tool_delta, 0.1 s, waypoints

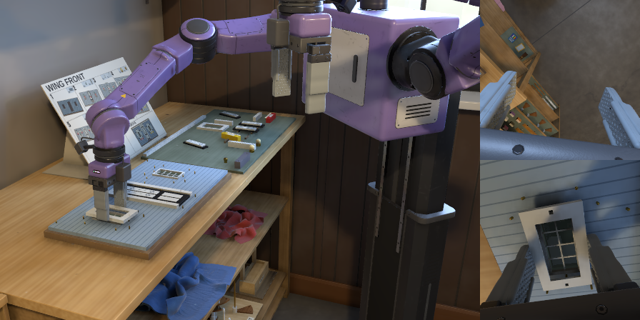R -298 549 1077, -5 100 -4, 36 5 93, 59. L 85 204 769, 0 100 0, 39 0 -92, 94. Base. Camera 600, 0 37 93, 100 1 0

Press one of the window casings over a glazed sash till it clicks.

R501501503499500500490 L500500500 B500500500
